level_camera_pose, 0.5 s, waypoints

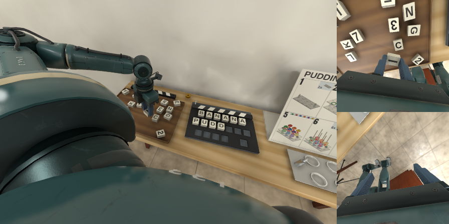R 409 262 -94, 0 100 1, 71 1 -70, 110. L -92 428 403, -2 100 -1, 66 1 -75, 33. Base. Head 45 47. Camera 508, 0 74 68, 100 0 0
R602565226500600501571501430110 L477607351498600499566501425033 B500500500 E500500

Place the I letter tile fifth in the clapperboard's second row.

L522607344497600501523501403028
